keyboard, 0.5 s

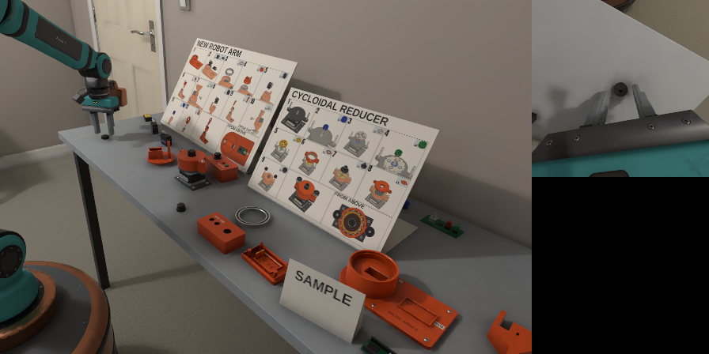R -538 477 1233, 0 100 0, -99 0 17, 42. Camera 508, 2 45 89, 100 -5 0

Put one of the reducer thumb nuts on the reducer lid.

> a1 f8
